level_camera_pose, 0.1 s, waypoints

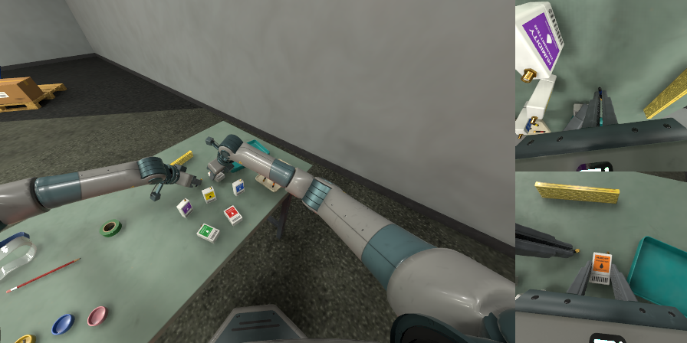R -193 588 561, -40 86 32, 63 0 78, 44. L -272 589 512, 21 82 53, -93 0 36, 6. Camera 612, 0 71 70, 100 0 0
R452647390460586532563500578044 L432647378521582553407500536006

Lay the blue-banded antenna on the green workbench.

R452648390461586532563500578034 L432648378520582554406500535000
